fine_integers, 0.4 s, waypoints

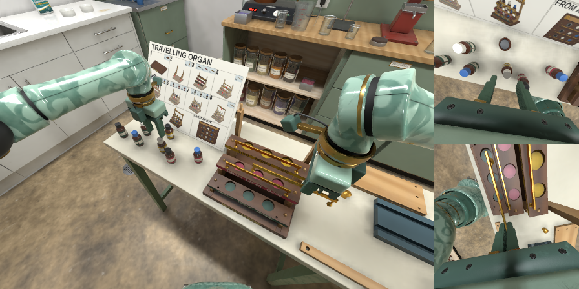R 339 -193 181, 0 -2 -100, 87 -49 0, 3. L 576 204 110, 0 0 -100, -48 -88 0, 42. Base. Head 0 50. Camera 173 0 519, 64 0 -77, 0 -100 0
33885,-19251,18131,27042,15758,-165,288,57602,20384,10987,30424,-7820,-9,4209,0,0,0,3,8707

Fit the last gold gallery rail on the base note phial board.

34925,-12181,12449,27149,15770,-86,0,57594,20358,10981,30416,-7818,-10,4209,-11,-13,-2,0,8713
